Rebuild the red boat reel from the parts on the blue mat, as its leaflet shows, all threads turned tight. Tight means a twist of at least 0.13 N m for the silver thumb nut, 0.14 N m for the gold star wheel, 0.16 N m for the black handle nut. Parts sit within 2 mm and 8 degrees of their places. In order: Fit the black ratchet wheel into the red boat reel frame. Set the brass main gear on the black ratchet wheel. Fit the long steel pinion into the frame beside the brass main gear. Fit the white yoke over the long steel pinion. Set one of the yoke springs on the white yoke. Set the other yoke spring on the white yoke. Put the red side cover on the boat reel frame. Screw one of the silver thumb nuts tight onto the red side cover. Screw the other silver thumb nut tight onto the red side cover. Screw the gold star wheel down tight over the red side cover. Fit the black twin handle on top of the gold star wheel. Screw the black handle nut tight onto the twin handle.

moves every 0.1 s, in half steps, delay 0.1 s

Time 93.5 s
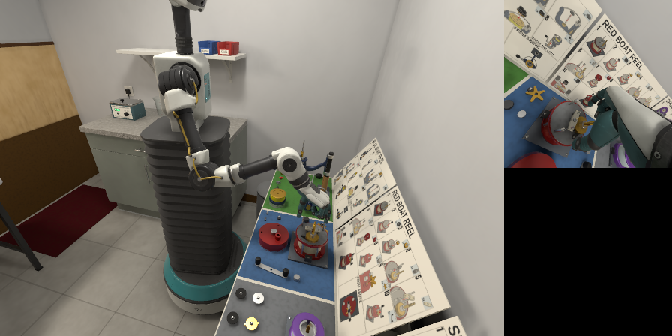C530 R557641404498600491596500473050t515500625i515587626m506544575r490540566l478539560e461619431

R475494522502492500500t500511500i500489500
R472498527502490500500t500510500i500488500
R470502529502490500500t500509500i500488500
R467506534504488499500t500509500i500494500
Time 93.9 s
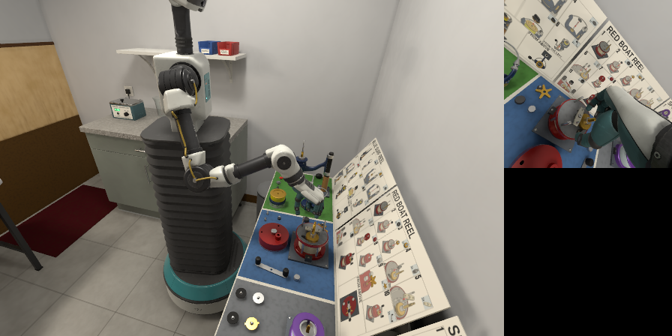C530 R553640408499600492598500478031t515513625i515573626m506544574r490540566l478539560e456620430

R465508534504488499500t500510500i500494500
R461512537504486499500t500511500
R461514537504486499500t500502499i500495499
R461518537504486499500t500506498i501491497m500500498r500501498l501500498
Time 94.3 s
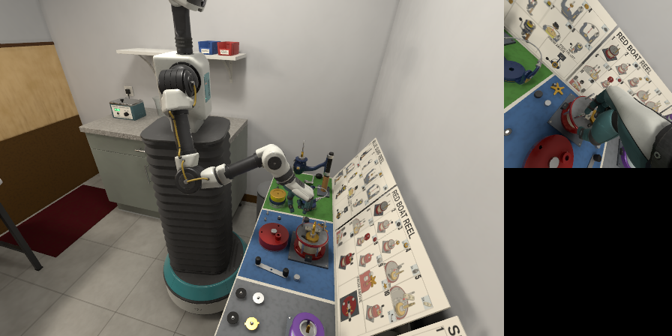C530 R546642415500600495599500487015t515524625i516565626m506544574r490540566l478539560e448621430

R463518536504486499500t500502499i500498499m500500499r500500499l501500500
R462520539504486499500t500507499i500497499m500500499r500500499l501500499
R462522539504486501500t500509499i500495499m500500497r500500497l500500498
R463522536504486501500t501510498i501492498l501500497
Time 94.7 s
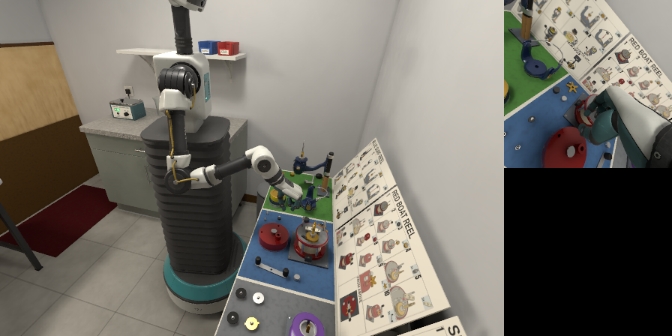C530 R538646422501600497600499497008t515529623i516560624m506544573r490540565l479539559e438623430

R465524536504484501500i501494498m500500497r500500497
R465526536504484501500t500495502i499509502m500500502r500500502l500500502
R465526536504486499500m500499503r500500502l500500502
R467526534504486499500t499493502r500500502
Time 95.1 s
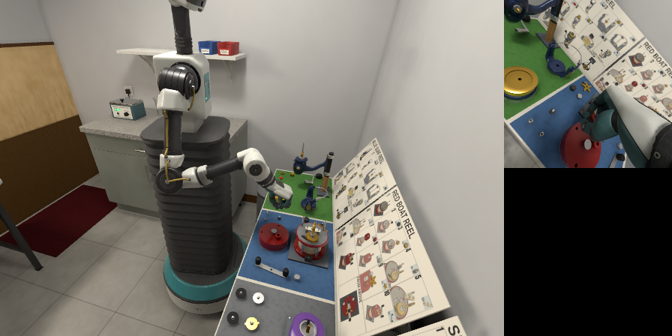C530 R530652430500600500600500508000t516537622i517554623m506544570r490540563l479539557e430623433

R469528531504486501500m500500502r500500502l500500502
R474526528504488501500l500500501
R478526526504490501500l500500501
R481524521502490502500
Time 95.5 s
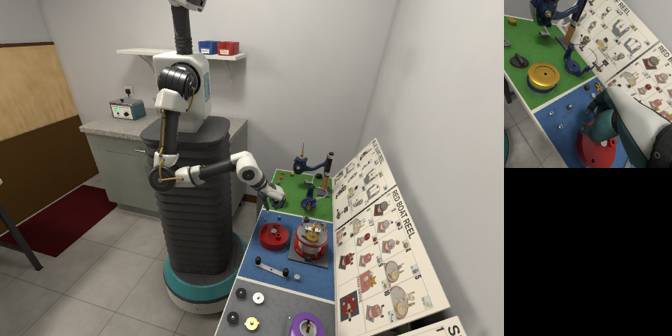C530 R524658436500600503599500517008t515530624i516563625m506543574r490540566l479539559e423623436

R482524517502490502500
R486522514502492500500
R490522512502494500500
R493520509502494500500
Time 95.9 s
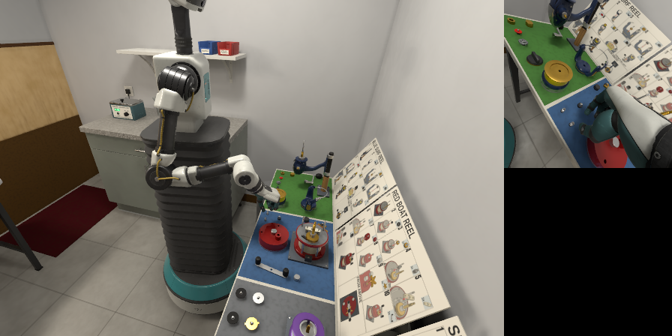C530 R520663439499600504597500523008t515530624i516564625m506543574r490540566l479539560e419623438

R497514507
R498508502500496500500
hold
R502498502
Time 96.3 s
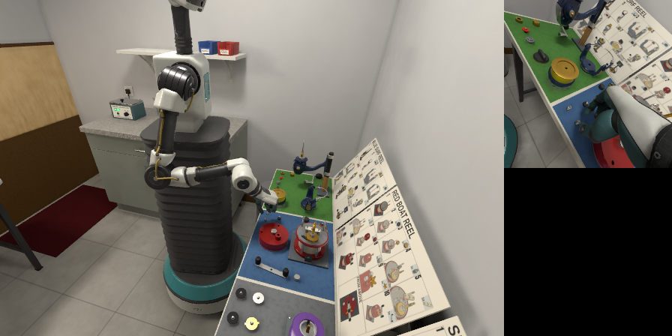C530 R519666441499600505596499526008t515530624i516564625m506543574r490540566l479539560e418623438

hold
hold
R502506502
R502518502
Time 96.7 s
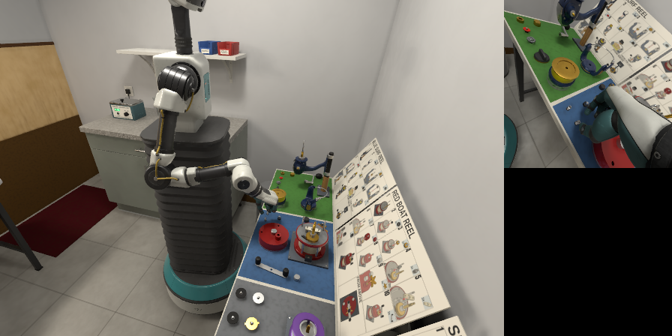C530 R519667441499600505596499527008t515530624i516564625m506543574r490540566l479539560e418623438

R502528502500502502500
R502530502
R502528502
R502522502
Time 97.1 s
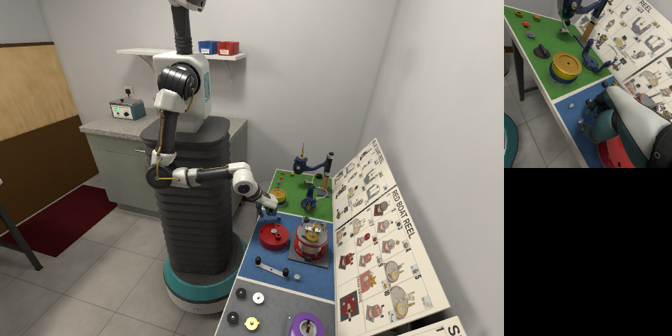C530 R519672441498600506597500526008t515530624i516564625m506543574r490540566l479539560e419624440

R500514502
R500506502
R500500502
hold
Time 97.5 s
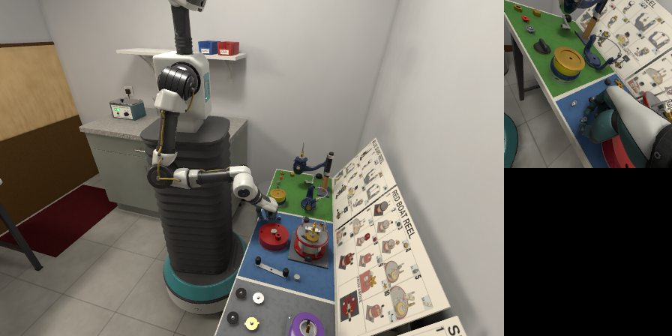C530 R520675441498600506597500526008t515530624i516564625m506543574r490540566l479539560e419624442

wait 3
R502498502
hold
R502500502
hold
hold
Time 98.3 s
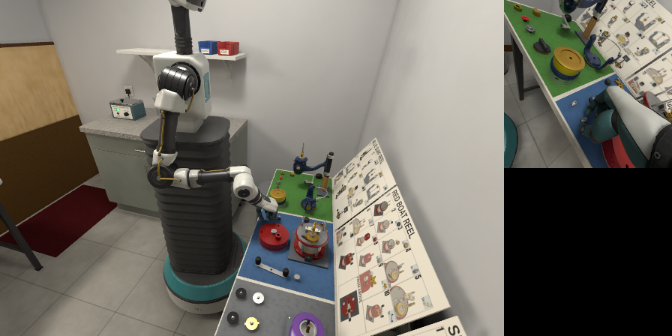C530 R520676440498600505597500526008t515530624i516564625m506543574r490540566l479539560e419624442

hold
R500496502
R498496502498498500500
hold
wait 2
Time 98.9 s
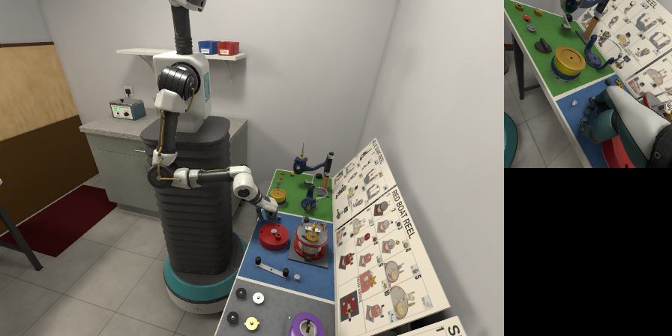C530 R519675440498600505596500527008t515530624i516564625m506543574r490540566l479539560e419624442

Rt500505500i500497500
hold
Ri500496500
Rt500504500i500496500
Rt500504500i500496500
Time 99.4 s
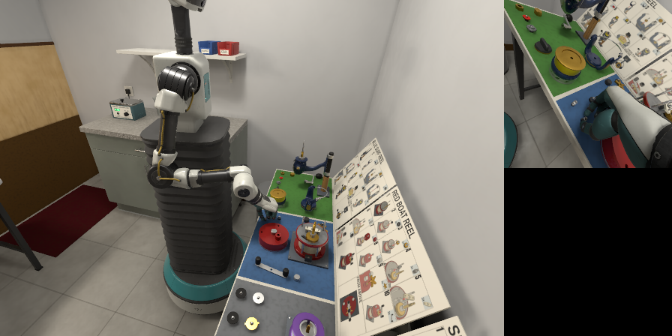C530 R519675441498600505596500527002t515535624i516560625m506543574r490540566l479539560e419624442

Rt500504500i501496500
Rt500499500i501496500
Rt500502499i500499499r500500499
R500490500m500500499l500500499
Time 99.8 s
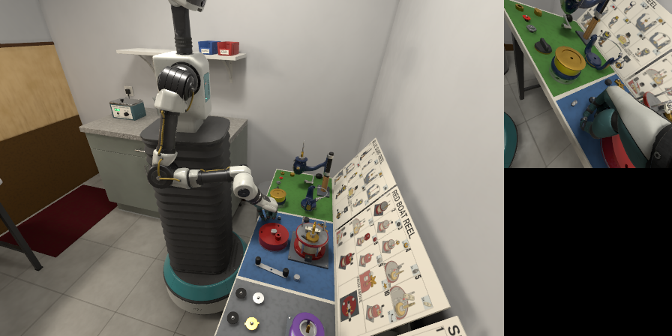C530 R519675441498600505596500527000t515536625i516557626m506543574r490540566l479539560e419624442

R500478502m500500498r500500498
R502460500l500500498
R506444497i500499500
R516430487m500500499
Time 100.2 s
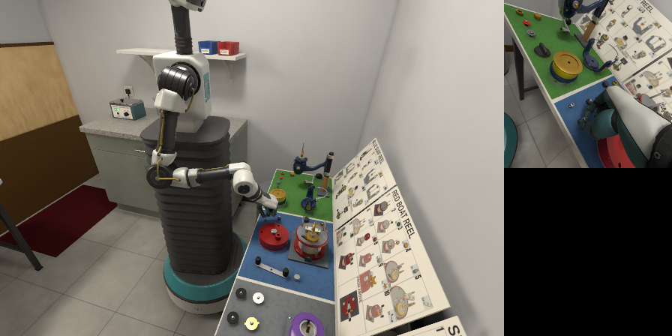C530 R520670440498600505596500527000t515536624i516558625m506543573r490540564l478539558e419624440

R533420477
R549418462
R561420452
R568428445r500501499
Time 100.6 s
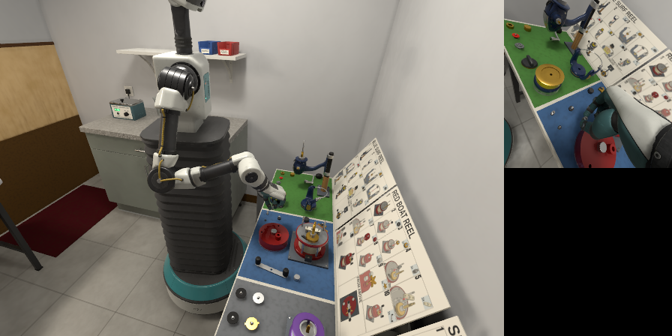C530 R527654434499600505596500527000t515537624i516558625m506544572r490540564l478539558e425621429

R572436442500498500500
R577444439
R579450435
R581460435
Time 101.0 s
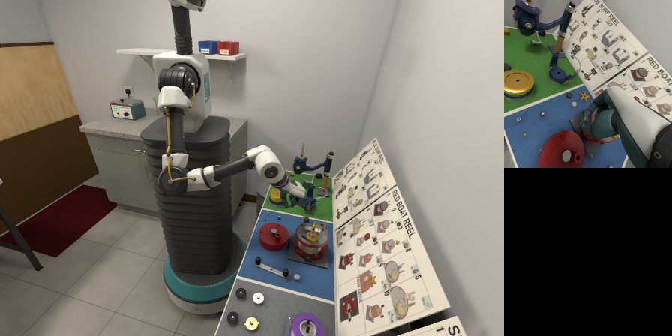C530 R542643422498600505596500528000t515537624i516558625m506544572r490541563l478539558e440615416

R577470437
R572484442
R563498448
R548514460t500501500
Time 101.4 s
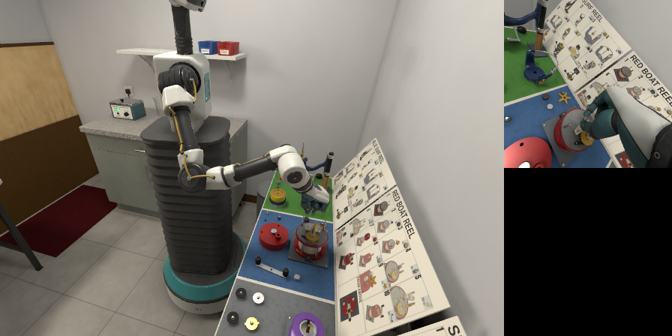C530 R557638408498600505596501528000t515537624i516558625m506544572r490541563l478539558e458610414

R536528470500500498500
R520534483
R509532494
R502520500
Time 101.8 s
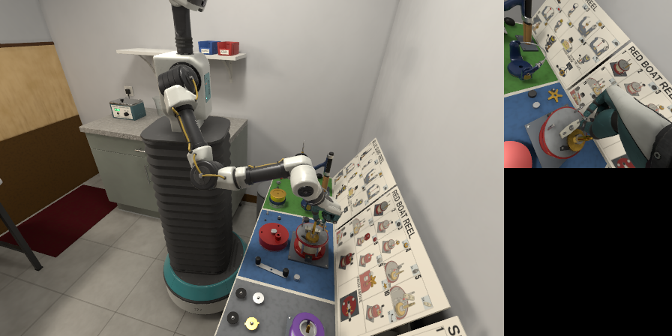C530 R564644402498600506596500528000t515536624i516558625m506544572r490541563l478539558e467608416

R498508502
hold
hold
hold
hold
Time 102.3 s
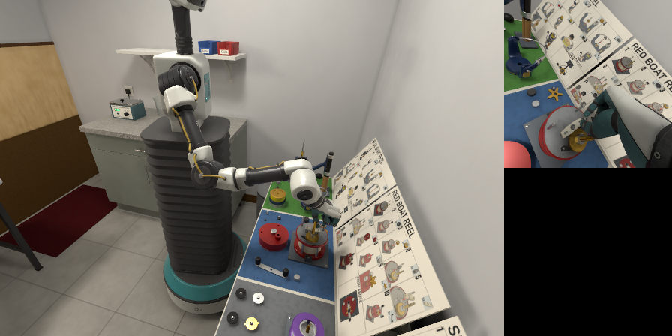C530 R564647402499600505596500528000t515536624i516558625m506544572r490541563l478539558e468609417

hold
R496494503
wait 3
R496496501
R496498501
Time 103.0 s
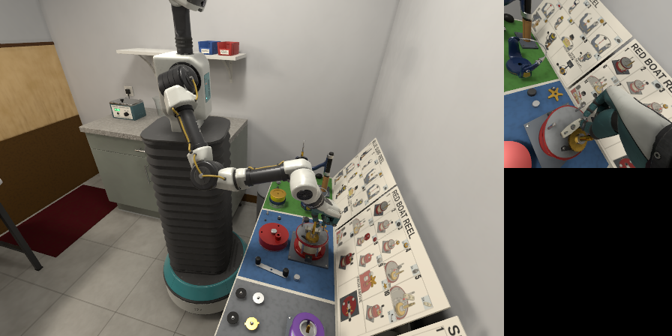C530 R564646402499600505596500528000t515536624i516558625m506544572r490541563l478539558e467609417

R496504503
R496512503
R498516502
R498514502
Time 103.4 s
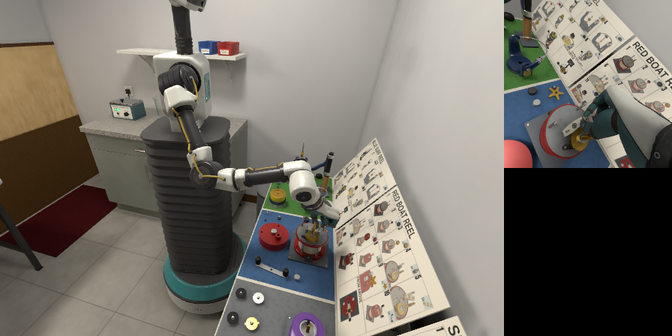C530 R563648402499600505596500528000t515536624i516558625m506544572r490541563l478539558e467609417

R498506502
R498500502
R498498502
hold
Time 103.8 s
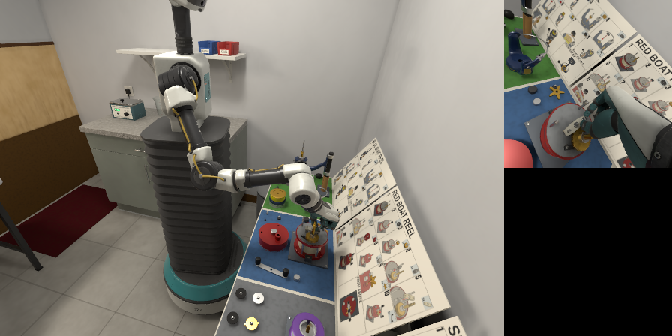C530 R563650402499600505596500528000t515536624i516558625m506544572r490541563l478539558e467609418

hold
Ri500499500
Rt500499500i500499500
Rt500498500i500502500
Rt500497500i500503500
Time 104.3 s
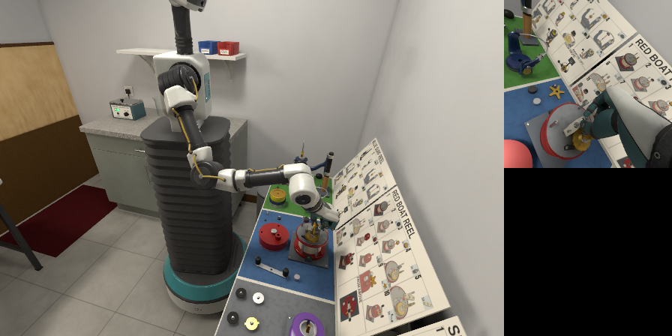C530 R563650402499600505596500528000t515536624i516559626m506544572r490541563l478539558e467609418

hold
Ri500501500
R498488502t500499500m500500501r500500501l500500501
R498472502500498500500r500500502
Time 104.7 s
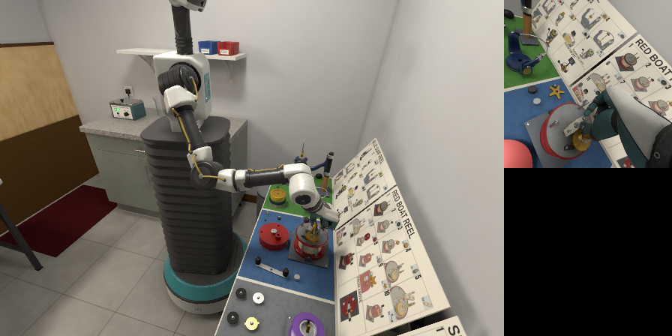C530 R563650402499600505596500528004t515533624i516561625m506544572r490541563l478539558e467609418

R495458507498492500500m500500502l501500502
R486450516496482499500
R474454530495472497500
R461466545493468497500r500499501
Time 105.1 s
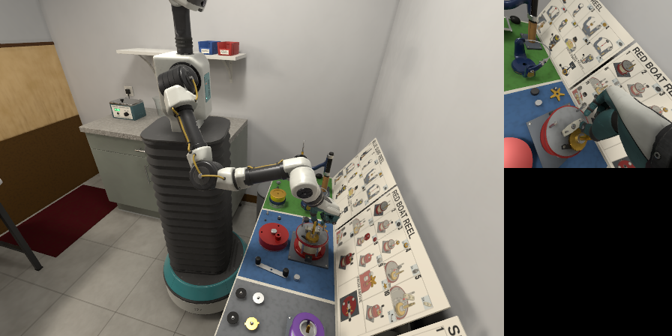C530 R563644404499600504594500534004t515533624i516561625m506543574r490541565l479539559e466608416

R450484557493466497500
R445498563493464497500
R445508563495462497500
R447514563495462495500
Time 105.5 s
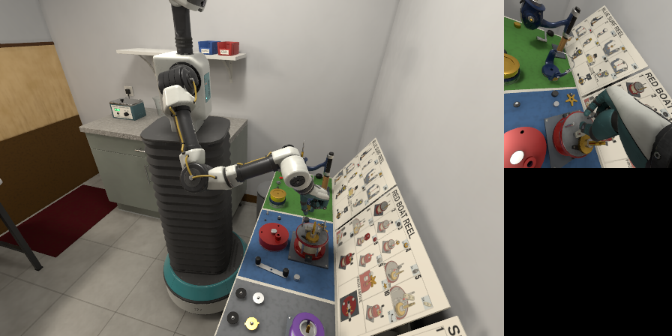C530 R554640414501600499583500555004t515533624i516561625m506544574r490540566l479539560e459610414

R447518561495464495500
R449522561495464495500
R449526559495464495500
R451530558495462495500
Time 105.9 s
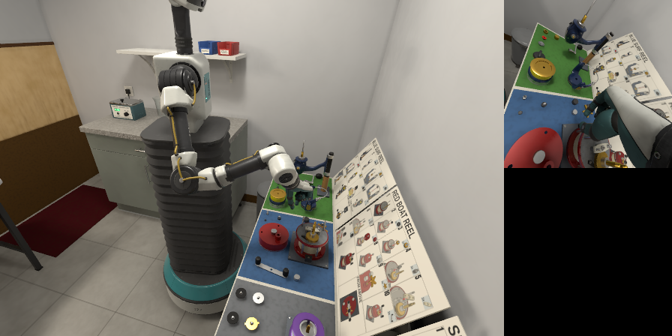C530 R543644426506600495566500575004t515533624i516561625m506544574r490540566l479539560e450613416

R450532557497464494500
R452534556497464494500
R452536554497464494500
R454540554497462492500
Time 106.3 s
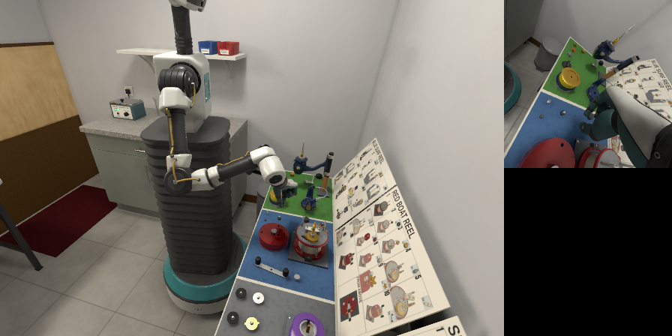C530 R533651437511599495545500589004t515533624i516561625m506544574r490540566l479539560e442618421

R456544552497464492500
R461544547499466494500
R467544538499470494500
R477542524499474496500
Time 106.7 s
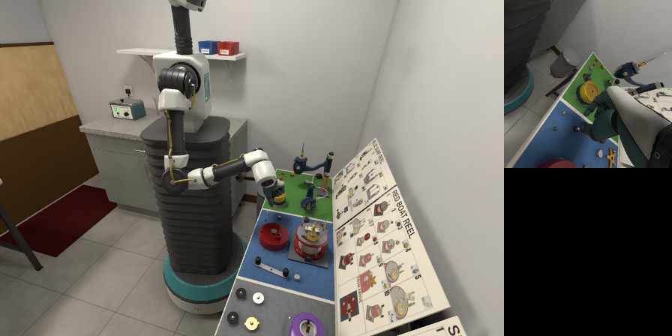C530 R524660447518598496521500598004t515533624i516561625m506544574r490540566l479539560e436623431

R490528514499482496500
R497512507
hold
hold
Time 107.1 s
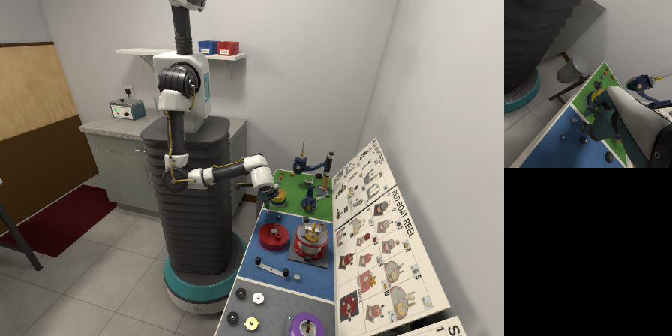C530 R522666451521598499507500600004t515533624i516561625m506544574r490540566l479539560e435624435

R500498502
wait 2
R502498502
hold
R502500502
hold
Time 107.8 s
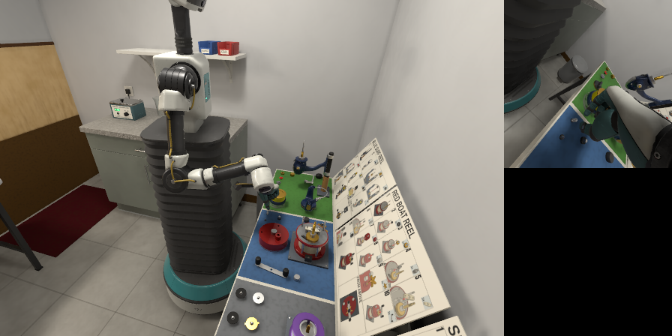C530 R522666451521598499508500600004t515533624i516561625m506544574r490540566l479539560e435624435

hold
hold
R500510502t500497500i499503500
R500522502
R500530502
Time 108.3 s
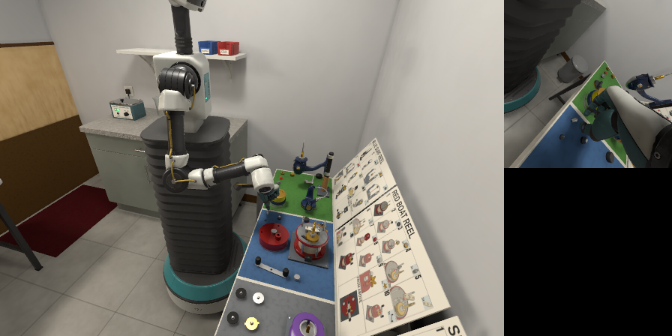C530 R522668451521598499508500600005t515532624i516561625m506544574r490540566l479539560e435625436

R500528502
R498526502
R498520502
R500510502
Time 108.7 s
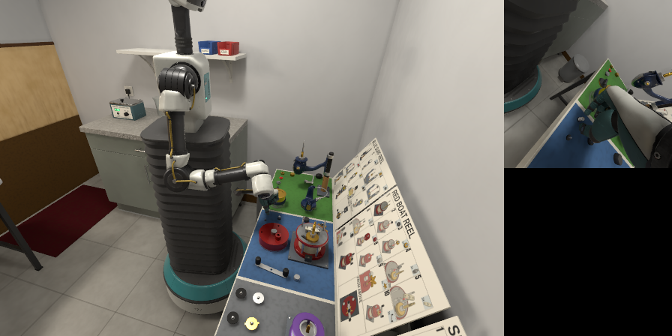C530 R522674451521598499508500600008t515530624i515563625m506544574r490540566l479539560e435625438

R500502502
hold
hold
Rt500506500i500495500
hold
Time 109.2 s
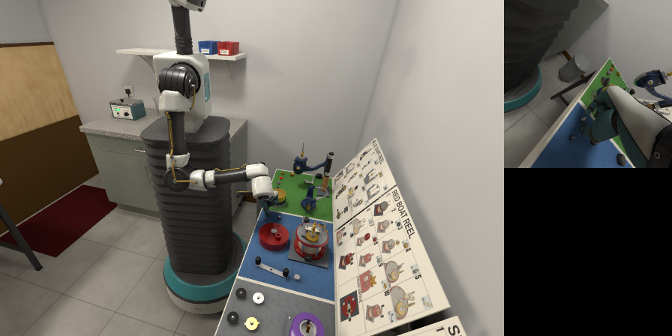C530 R522675451521598499508500600008t515530624i515563625m506544574r490540566l479539560e435625439

Rt500506500i501495500
Rt500505500i501495500
Rt500505500i501495500
Rt500502499i500498499
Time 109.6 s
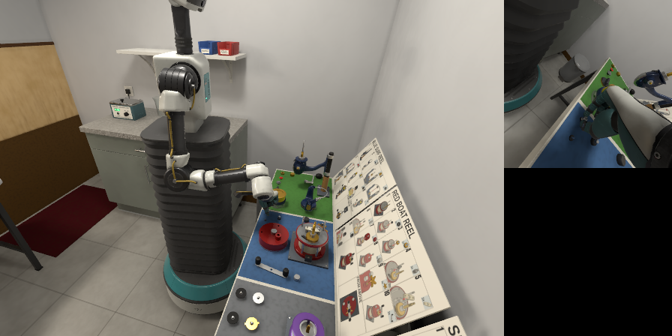C530 R522675451521598499508500600000t515536625i516558626m506544574r490540566l479539560e435625439

R500492502m500500499r500500499l500500499
R500480502r500501498
R502464498500502500500m500500498
R507450493500508500500l500501499
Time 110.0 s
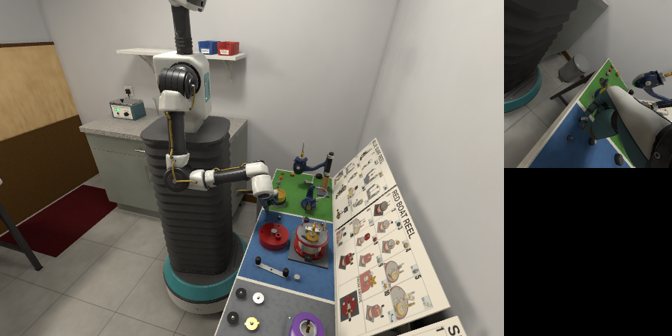C530 R522673451521598499508500600000t515536624i516558625m506544573r490540565l479539559e435625438

R515440481500514500500
R527432465500518500500
R539430449500522500500
R547430440500526500500
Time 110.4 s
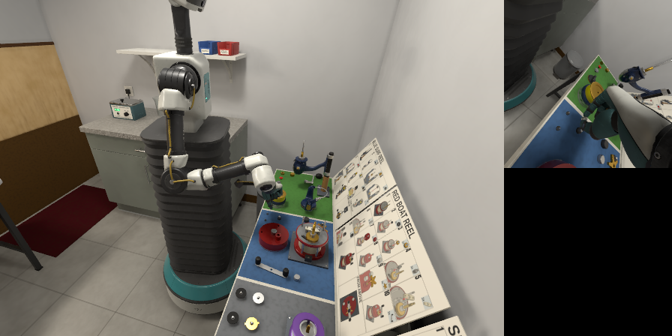C530 R525661445521598496518500598000t515536624i516558625m506544572r490541564l479540558e436623430

R550434433500528502500
R551436429500528500500
R553442429500528500500
R555446426498528500500
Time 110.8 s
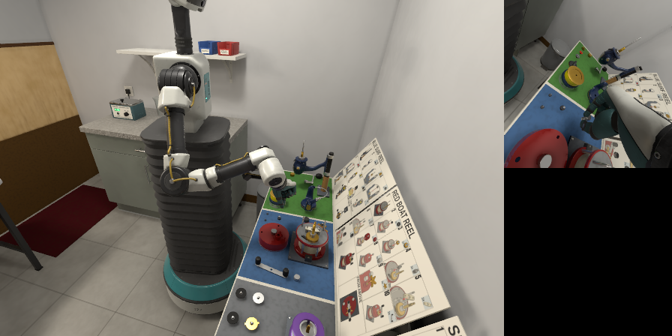C530 R536648431519598493537500593000t515536624i516558625m506544572r490541564l479540558e442615416

R553456427498526500500
R553464427498524498500
R548476434500522498500
R545488440500520500500
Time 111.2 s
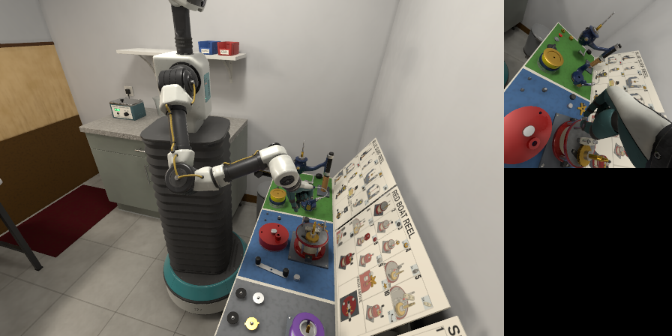C530 R547640415517598489553500585000t515536624i516558625m506544572r490541564l479540558e450608408

R535506452500518500500
R525522468498514500500
R515530481498512498500
R507528493498508498500
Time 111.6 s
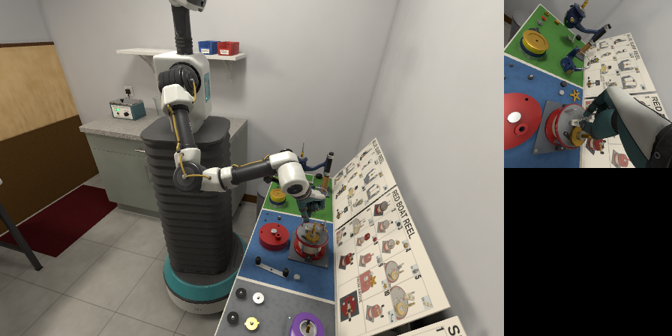C530 R553643406515598487562500578000t515536624i516558625m506544572r490541564l479540558e456606409

R500520500498506500500
R498508502
hold
hold
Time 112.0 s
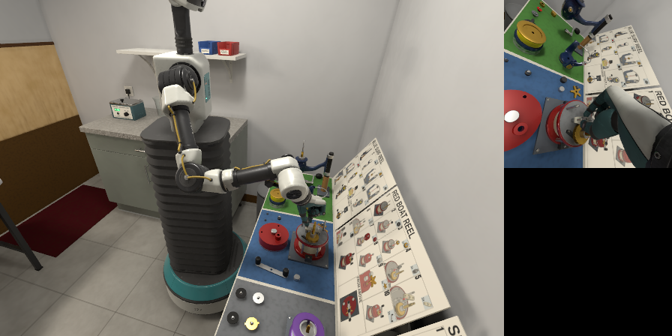C530 R554646405515598486565501576000t515536624i516558625m506544572r490541564l479540558e457608411

hold
hold
hold
R496494503
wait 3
R500496502
R500498502
R500506502
